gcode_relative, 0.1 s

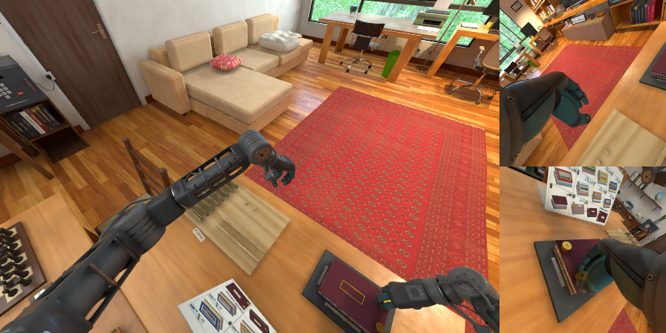R 464 -359 76, 1 3 -100, -37 93 2, 17, tips 14 30 124, 24 62 125, 6 62 125, -10 43 56. L 646 73 280, -2 3 -100, -73 69 3, 20, tips 15 -29 125, 24 -64 126, 6 -65 125, -10 -41 66. Base. Camera 233 29 819, 62 24 -75, 36 -93 0

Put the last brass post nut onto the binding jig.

T1 G91 G1 X0.0 Y0.0 Z0.0 A-0.2 B0.5 C-11.5 S2.4
